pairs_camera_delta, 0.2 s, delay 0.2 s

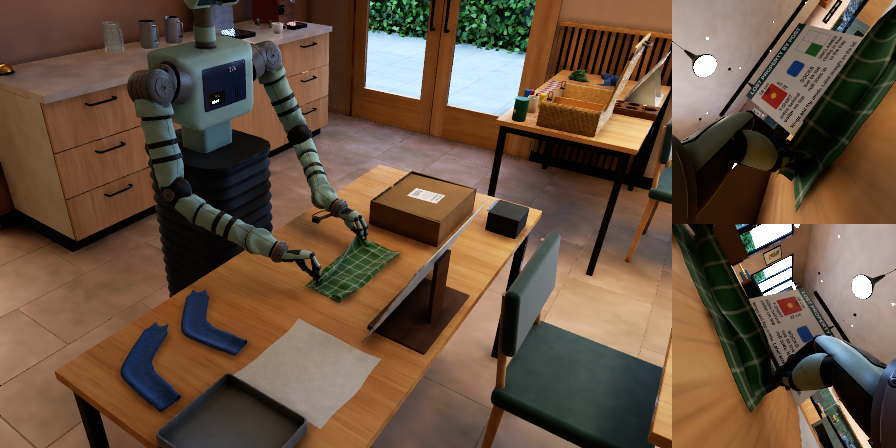R -60 158 1584, 49 87 10, 84 -44 -32, 0, tips 11 45 102, 17 33 102, 2 46 109. L 90 43 1791, 49 86 10, -56 22 80, 0, tips 13 -37 104, 18 -42 105, 4 -35 104. Base. Camera 968, 2 -87 -50

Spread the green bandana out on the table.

R: position x=+1 y=+0 z=+0 rotation rx=+0.1 ry=+0.0 rz=+0.0 thumb thumb_x=+7 thumb_y=+27 thumb_z=-18 index index_x=-3 index_y=-16 index_z=-11 middle middle_x=+3 middle_y=-20 middle_z=-12 | L: position x=+0 y=-1 z=+0 thumb thumb_x=+5 thumb_y=-32 thumb_z=-20 index index_x=-4 index_y=+24 index_z=-14 middle middle_x=+2 middle_y=+9 middle_z=-6 | base forward=+0 left=+0 turn_left=+0.0
